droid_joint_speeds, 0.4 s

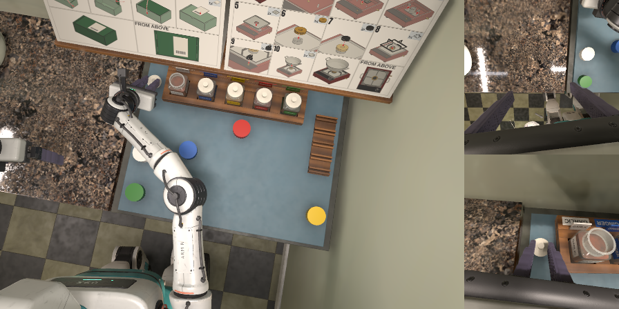R joints 96 0 -110 49 70 -64 74, 732 -61 61, 61 -16 -78, -26 -97 0, 28. L joints 116 34 -81 87 -68 114 -120, 440 175 279, 0 0 -100, 0 -100 0, 128. Torso joints 372. Base. Camera 332 -328 1158, 15 0 -99, 2 -100 1

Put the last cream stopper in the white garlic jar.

[-0.10, -0.07, 0.01, -0.22, -0.01, 0.08, -0.11, 0.78, 0.00, 0.00, 0.00, 0.00, 0.00, 0.00, 0.00, 0.00, 0.000, 0.000, 0.000, 0.000]
